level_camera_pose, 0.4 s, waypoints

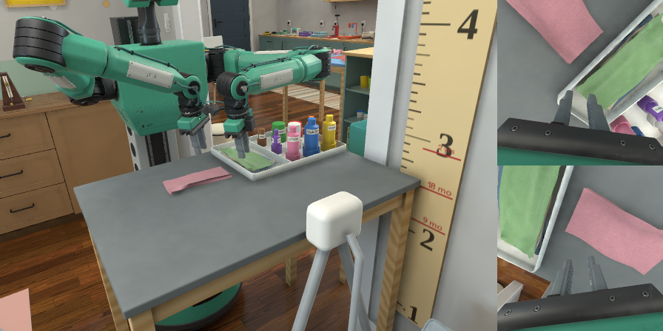R -174 410 1064, 8 99 14, -38 17 -91, 25. L -35 406 1006, 9 99 14, 37 -16 91, 24. Base. Camera 489, -2 41 91, 100 5 0
R457602516508599514462517409025 L491601502509599514537484591024 B500500500

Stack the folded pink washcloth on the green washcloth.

R451602503504599512492513401025 L488601500504599512508487599027
